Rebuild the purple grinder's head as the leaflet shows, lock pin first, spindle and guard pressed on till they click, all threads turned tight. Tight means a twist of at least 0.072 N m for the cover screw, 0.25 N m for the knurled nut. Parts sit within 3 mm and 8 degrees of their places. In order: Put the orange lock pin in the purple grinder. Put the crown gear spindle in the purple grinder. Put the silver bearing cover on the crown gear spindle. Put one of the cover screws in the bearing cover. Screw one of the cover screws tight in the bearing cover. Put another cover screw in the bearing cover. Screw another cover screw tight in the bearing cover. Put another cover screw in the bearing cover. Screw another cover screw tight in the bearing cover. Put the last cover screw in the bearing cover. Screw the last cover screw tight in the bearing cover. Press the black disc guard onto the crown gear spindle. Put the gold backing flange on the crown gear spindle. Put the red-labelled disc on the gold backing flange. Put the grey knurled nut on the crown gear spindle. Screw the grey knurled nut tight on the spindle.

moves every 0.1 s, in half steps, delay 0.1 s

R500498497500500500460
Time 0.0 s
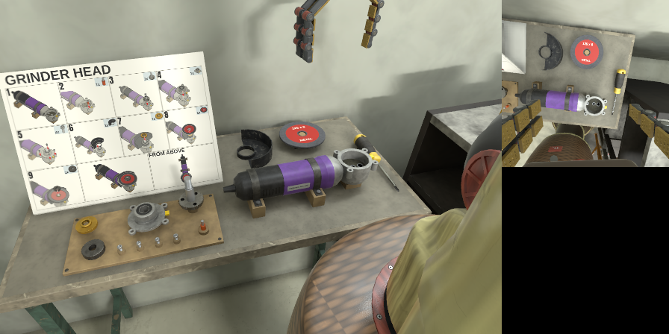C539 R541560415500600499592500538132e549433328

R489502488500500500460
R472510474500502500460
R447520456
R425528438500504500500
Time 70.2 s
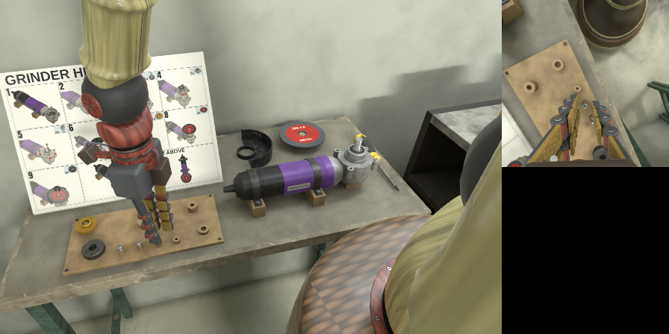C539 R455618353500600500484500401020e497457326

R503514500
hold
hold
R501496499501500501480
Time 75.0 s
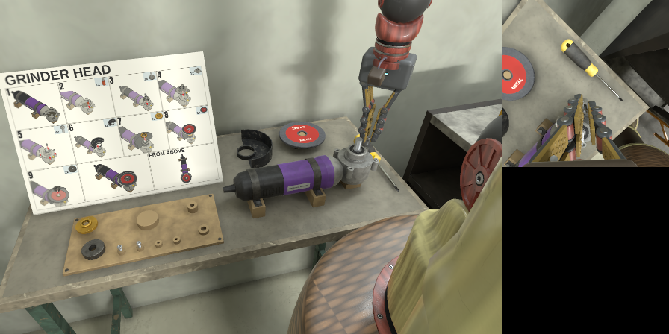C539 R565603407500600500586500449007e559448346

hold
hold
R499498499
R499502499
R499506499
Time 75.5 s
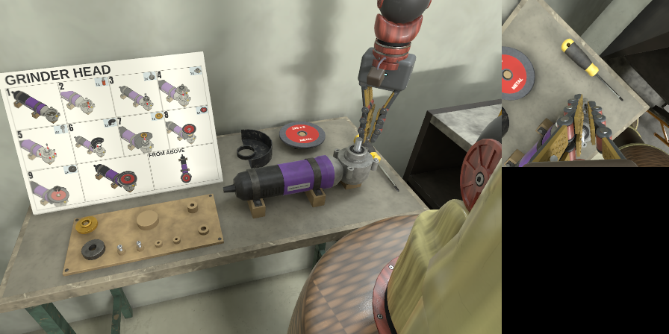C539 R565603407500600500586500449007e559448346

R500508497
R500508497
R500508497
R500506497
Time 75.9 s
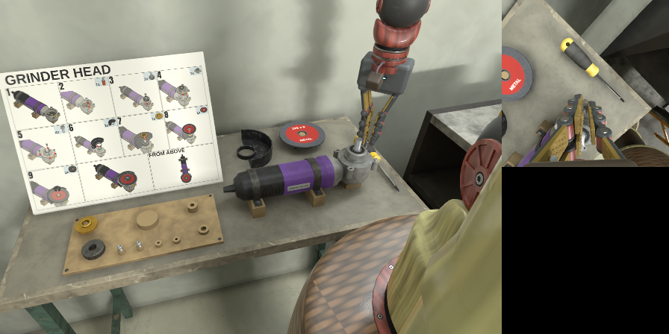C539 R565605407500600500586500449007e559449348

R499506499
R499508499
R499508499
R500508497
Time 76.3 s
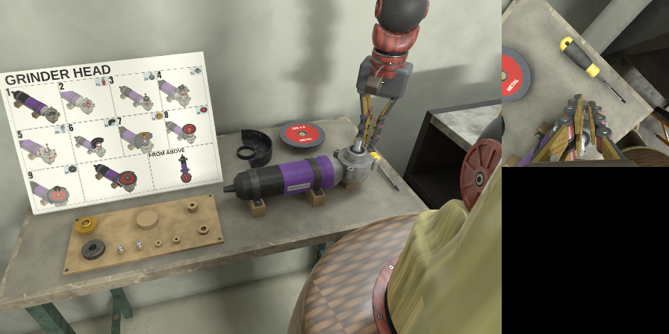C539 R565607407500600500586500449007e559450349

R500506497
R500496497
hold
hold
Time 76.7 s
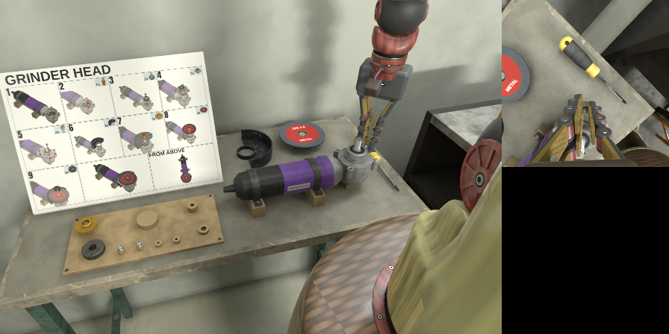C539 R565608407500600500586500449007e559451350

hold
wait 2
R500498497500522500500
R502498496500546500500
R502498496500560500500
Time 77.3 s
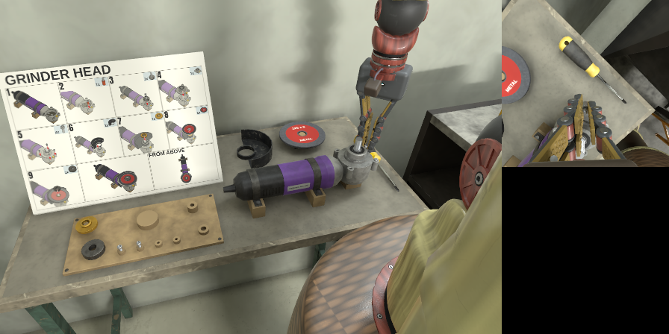C539 R565608407500600500584500446007e559451350

R502500496500556500510
R502500496500536500509
R500500497500516500500
hold
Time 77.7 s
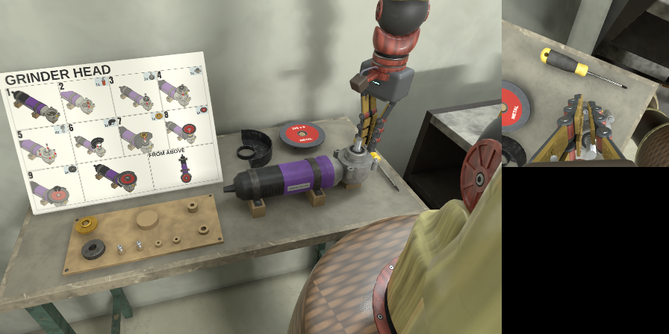C539 R565608407500600500559500420007e559451350

hold
R500500497
hold
hold
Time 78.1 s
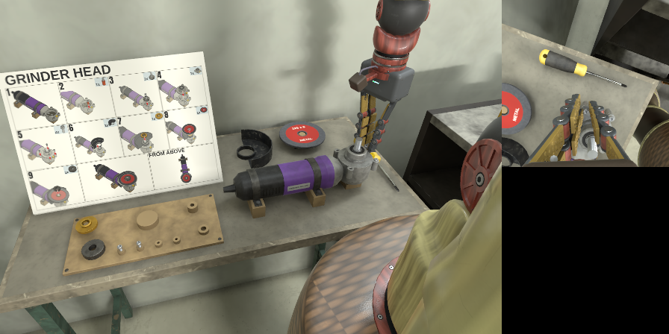C539 R565608407500600500558500418016e559451350

R508498485
R518496478
R530496489
R538498506
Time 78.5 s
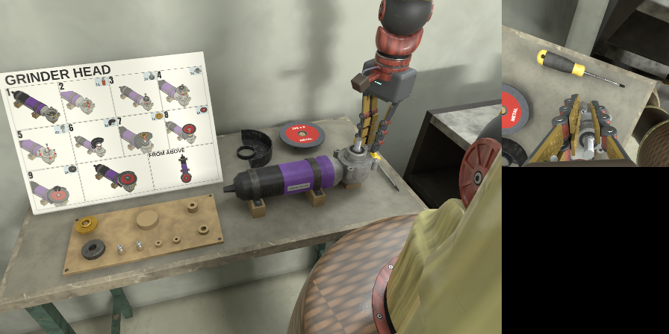C539 R566608406500600501558501418019e560450348

R523496520
R496494522
R468492507
R457496485
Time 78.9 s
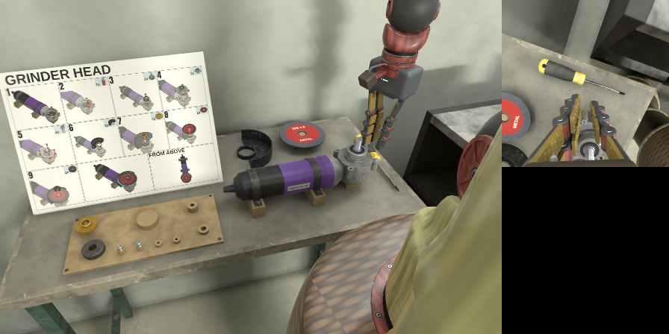C539 R570607409499600500558501418016e562451350

R479502462
R511502458
R535500482
R542498508
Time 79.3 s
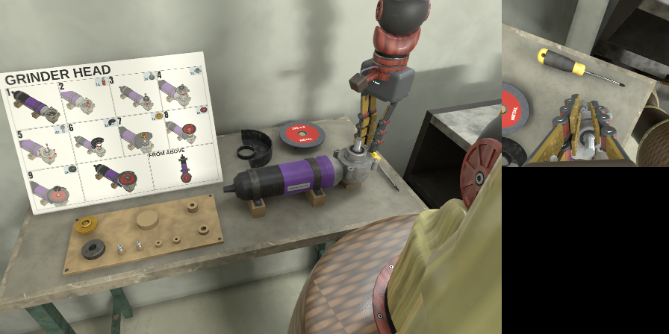C539 R566608405500600501558500419019e559450348

R528496526
R499494525
R473492508
R460496485
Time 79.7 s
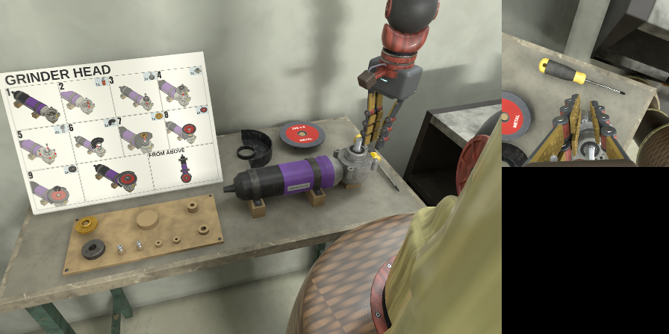C539 R569608410499600500558501418016e561451350

R479500462
R511500458
R535500482
R543500509
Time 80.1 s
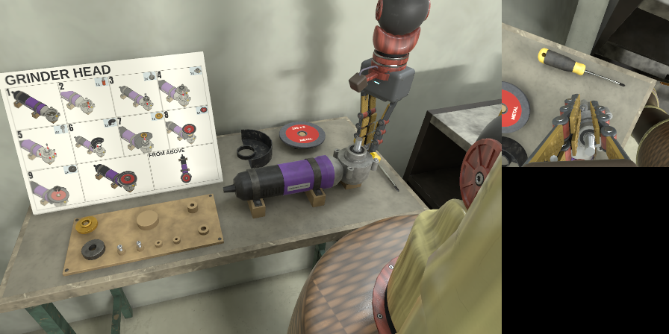C539 R565607405500600501558500419019e559450348

R530500527
R502498526
R473496508
R458494486
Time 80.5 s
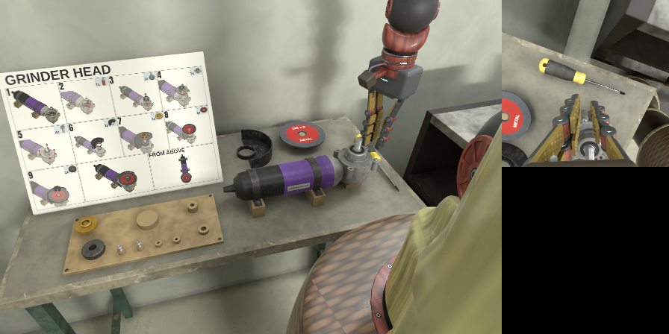C539 R569608409499600500558501419016e562451350

R478500461
R511500458
R534500481
R543498509
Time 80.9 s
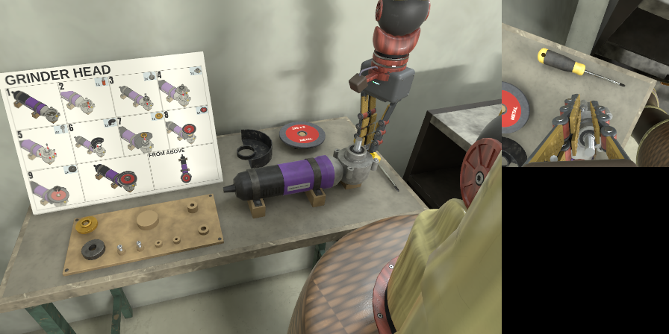C539 R565608405500600501558500419019e559450348

R528496526
R502494526
R473492508
R460496485
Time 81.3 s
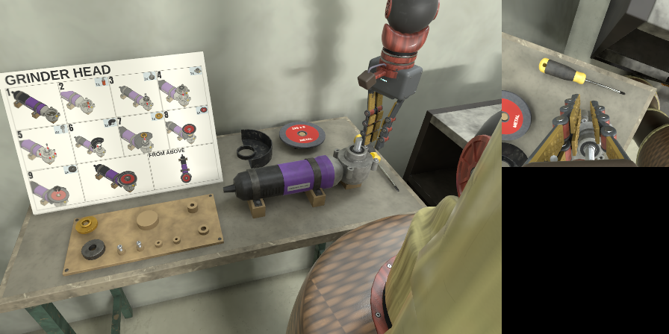C539 R569608409499600500558501419016e561451350

R478500461
R511500458
R536500483
R545500511
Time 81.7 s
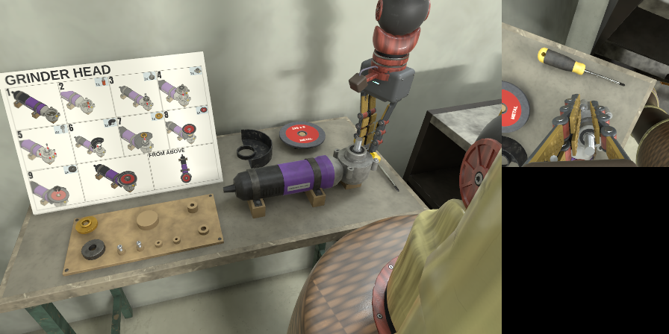C539 R565607405500600501558500419019e559450348

R528498526
R500496527
R471494507
R460496485
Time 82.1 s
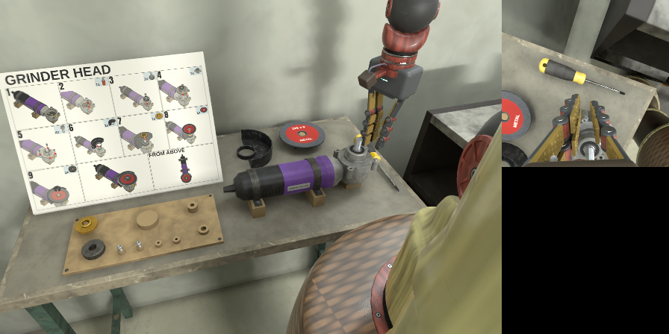C539 R569607410499600500558501419016e561451350

R478500461
R512500460
R536500483
R543500509
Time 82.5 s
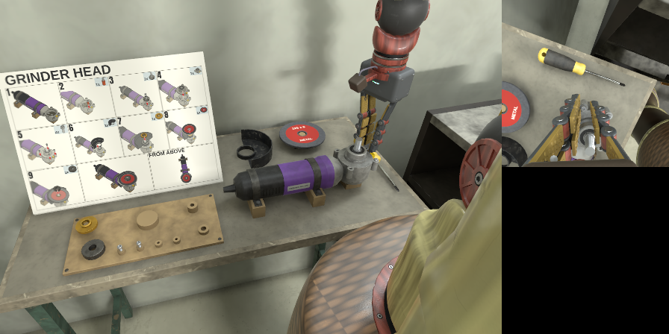C539 R565607405500600501558500419019e559450348

R527498524
R499496525
R471494507
R460496485
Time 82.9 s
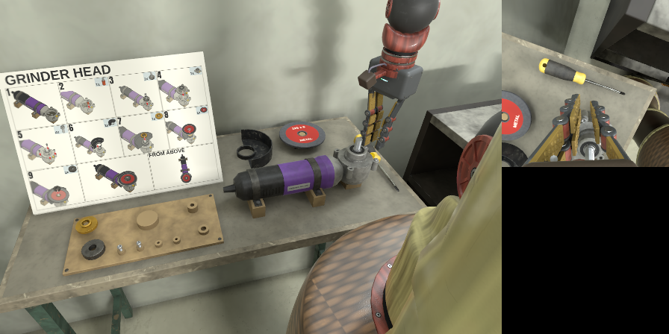C539 R569608410499600500558501419016e561451350

R479500462
R512500460
R535500482
R543498509
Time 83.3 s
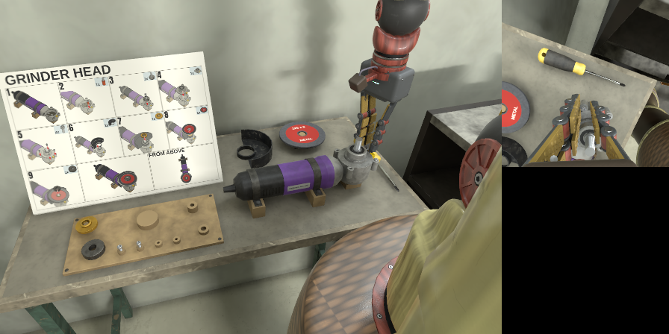C539 R566608405500600501558500419019e559450348

R527498524
R499496525
R471494507
R458494486
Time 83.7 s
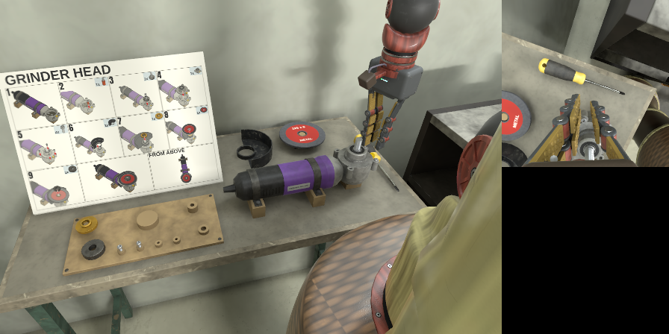C539 R569608409499600500558501419016e561451350

R479500462
R511500458
R538504479
R543500509
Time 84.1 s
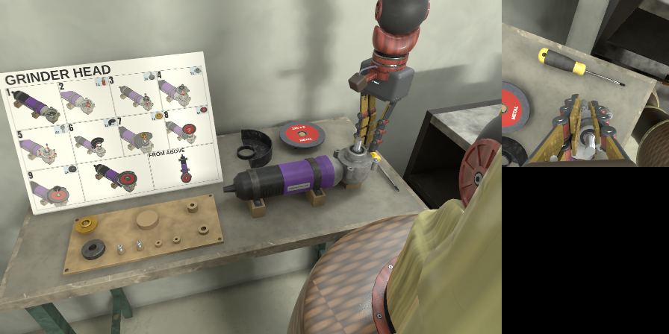C539 R565607405500600501558500419019e559450348

R527498524
R502496526
R487494512
R478496493
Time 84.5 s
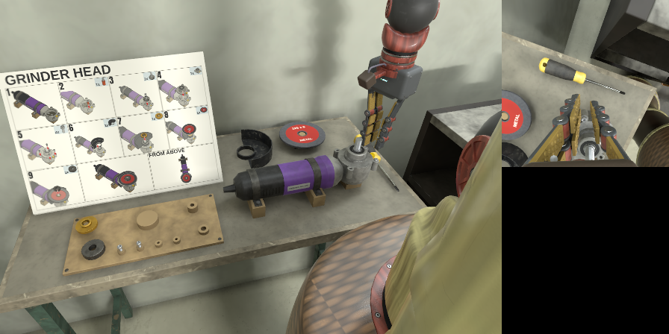C539 R569608409499600500558501419016e562451350

R480498478
R484498479
R492498488
hold
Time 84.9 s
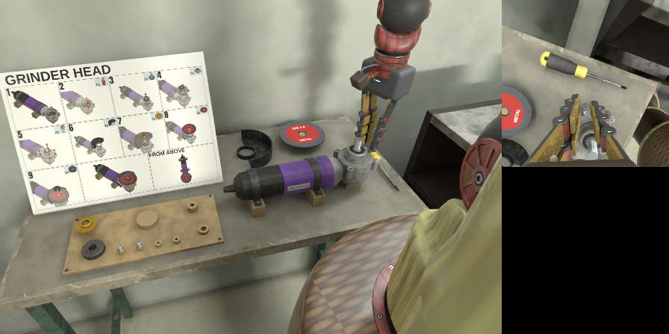C539 R566607407500600500558500419016e559451349

hold
hold
hold
R508496485
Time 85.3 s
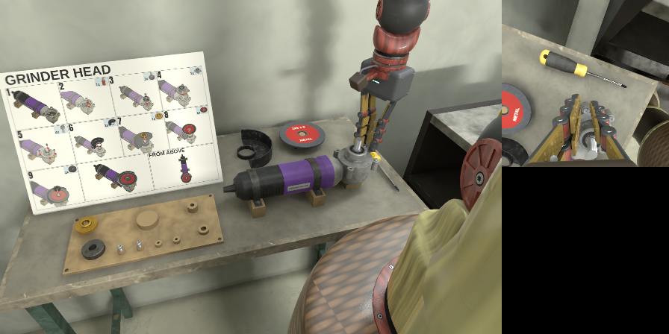C539 R565608407500600500558500419016e559451349

R517498477
R529498487
R535498503
R523498520
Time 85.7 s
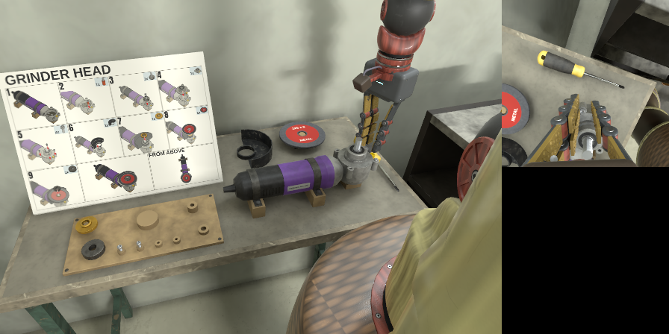C539 R567607406499600501558501419019e560450348

R497496524
R468500513
R458500486
R481500461
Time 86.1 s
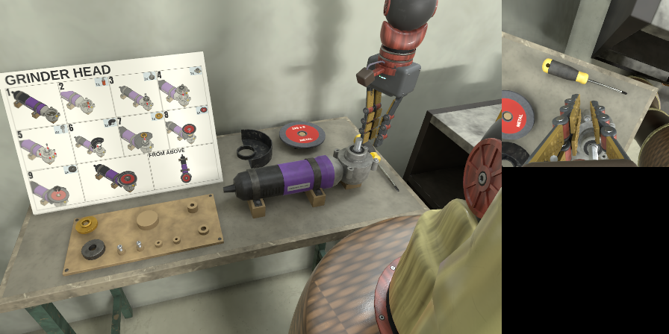C539 R568607410499600500558501419016e560452351

R512498457
R529498469
R538498503
R524498524
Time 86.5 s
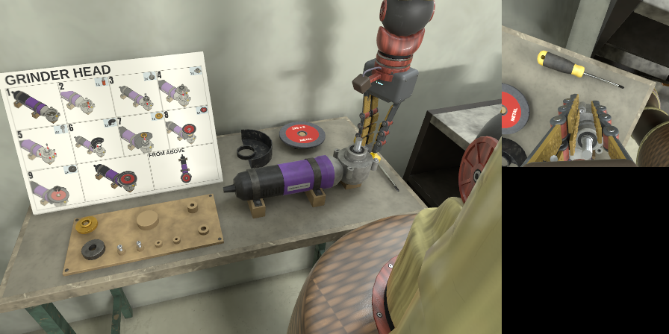C539 R567607406500600502558501419021e560450348

R502498526
R474500513
R460498488
R479498462
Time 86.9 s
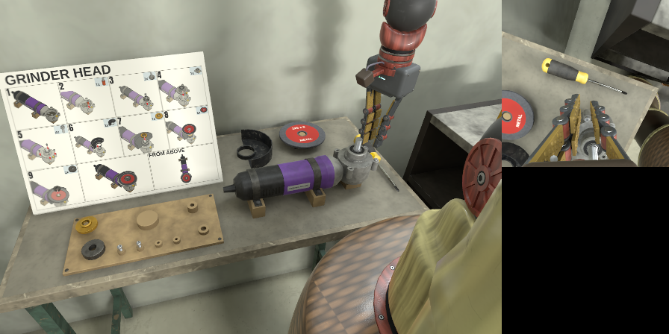C539 R568607410499600500558500419016e560452351

R512498457
R529500469
R539500505
R526498525
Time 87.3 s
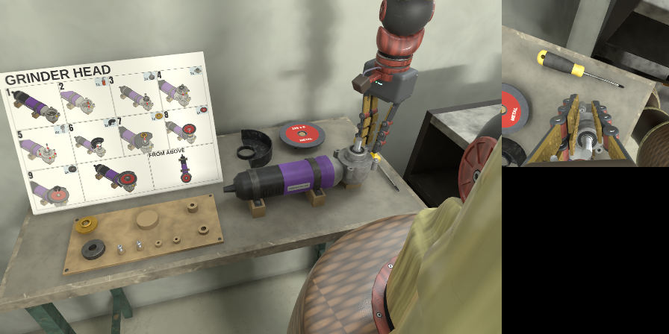C539 R566607406500600502558501419021e560450347

R504496529496498498500
R485494513499484499500
R478494496500470497500
R478498479501460499500
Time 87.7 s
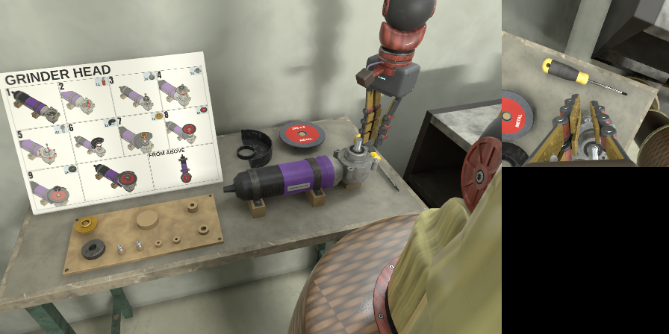C539 R568607410499600500561500421016e561452351

R483496481500462500500
R491498487500476500500
R499500496500490500500
hold
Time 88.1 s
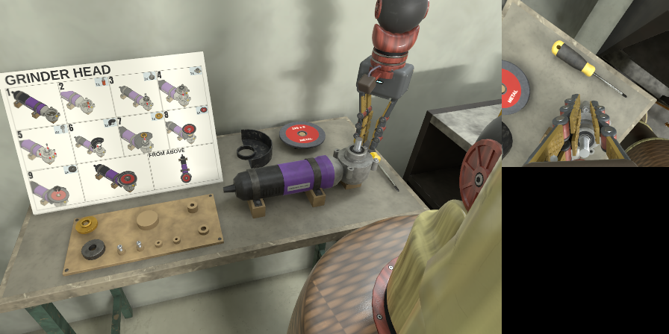C539 R565607407500600500578500437016e559451349

hold
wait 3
R499496496
hold
hold
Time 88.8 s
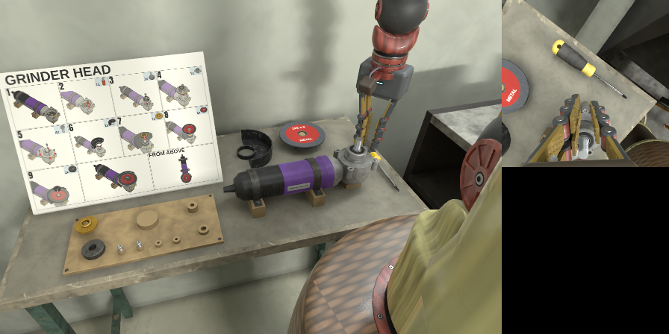C539 R565608407500600500579500438016e559451349

hold
hold
R499500499500500500484
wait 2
R500498497
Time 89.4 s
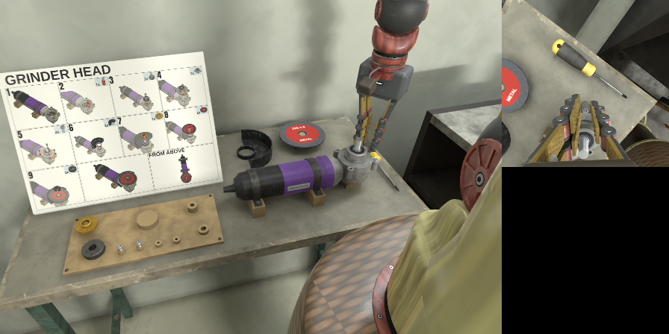C539 R565608407500600500579500438016e559451349

hold
hold
hold
hold
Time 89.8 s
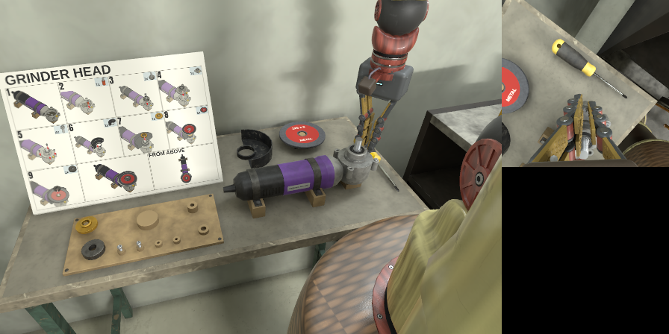C539 R565608407500600500579500438008e559451349

hold
hold
R500496497500514500500
R502496496500526500500
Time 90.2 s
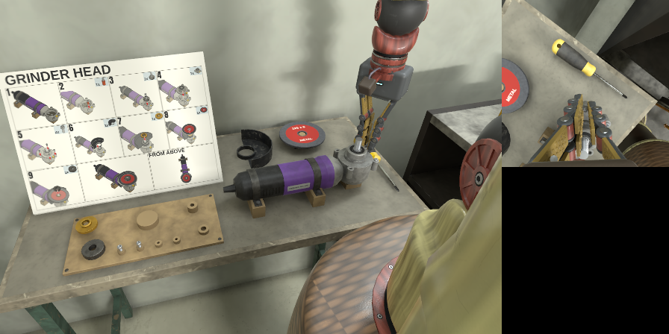C539 R565608407500600500579500438007e559451349

R502496496500534500500
R502496496500534500500
R500496497500494500500
hold
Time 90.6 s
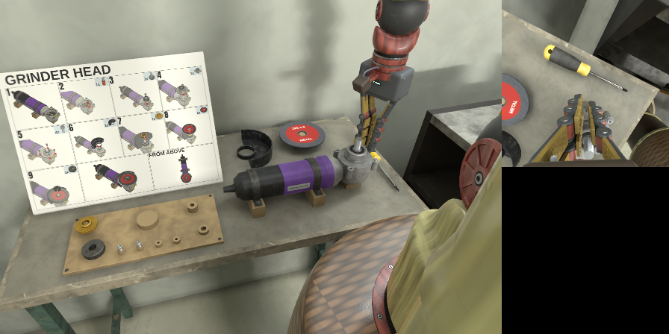C539 R565608407500600500565500424007e559451349

hold
hold
hold
R499496496500514500500
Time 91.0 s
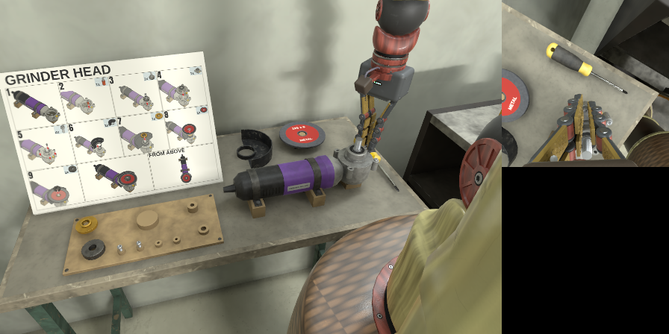C539 R565608407500600500571500429007e559451349

R499498496500526500500
R500496494501534499500
R500498494500536500500
R500498494500536500500
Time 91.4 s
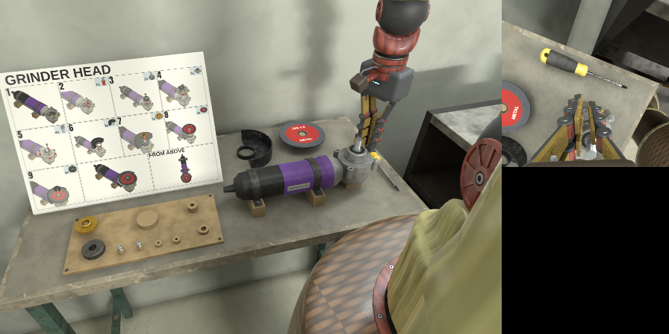C539 R565608407500600501558500418007e559451349

R500498494500536500500
R500498494500536500500
R500498494500538500500
R500498494500536500500
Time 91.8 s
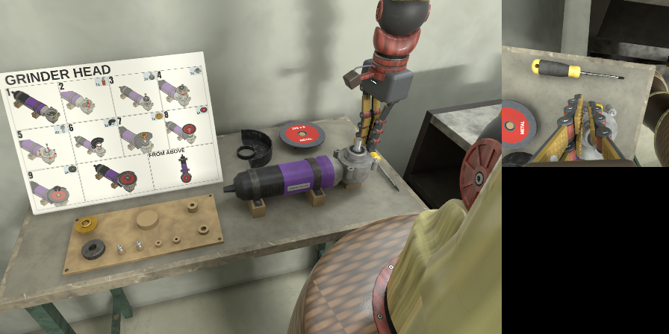C539 R565608406500600500536500407007e559451349

R500498494500536500500
R500498494500536500500
R499498496500536500500
R499498496500534500500
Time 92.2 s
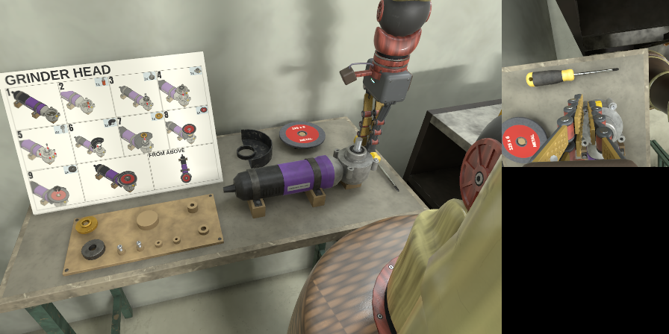C539 R566608406500600501512501401007e559451349

R499498496500534500500
R499498496500536500500
R499498496500536500500
R499498496500536500500
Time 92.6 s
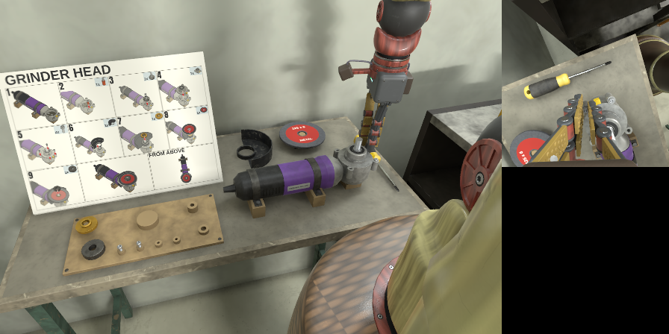C539 R565608406500600500488500401007e559451349

R499498496500534500500
R499498496500522500500
hold
hold
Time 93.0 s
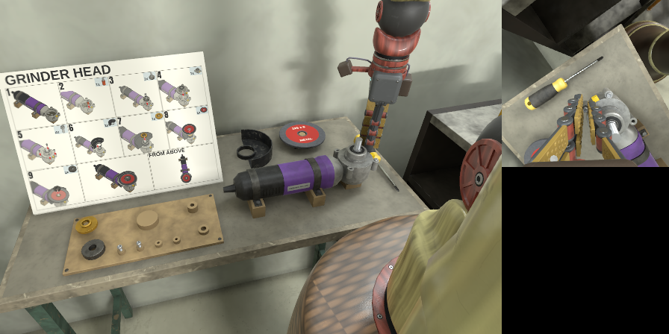C539 R565608405500600500470500405007e559451348

R502498496500500500510
R502498496500500500509
hold
hold
hold
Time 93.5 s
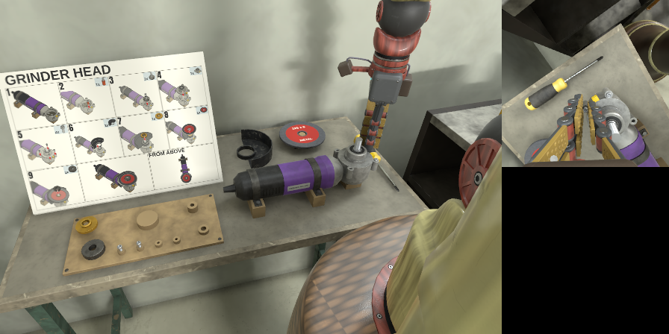C539 R565608405500600500469500405008e559451348

R500498497
hold
hold
R500494497
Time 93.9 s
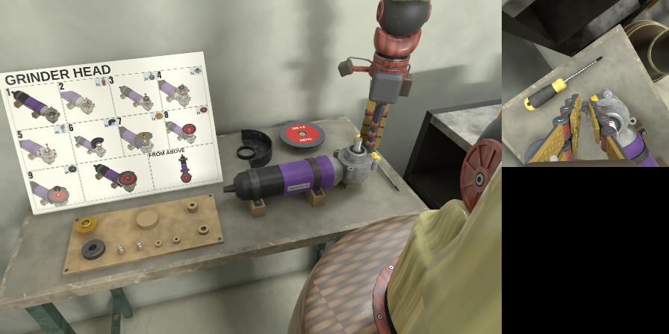C539 R565608405500600500469500405016e559450348

R500474497
R496448496500498500504
R474426489500490500500
R446422476500480500500
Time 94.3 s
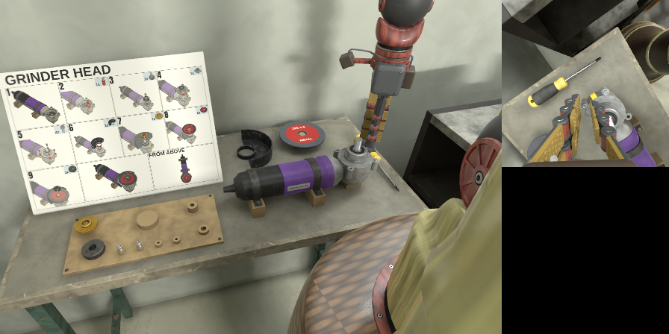C539 R565602405500600500470500405016e559448345

R410448460500472500500
R384482446500466500500
R370506439499462501500
R369510441499460501500
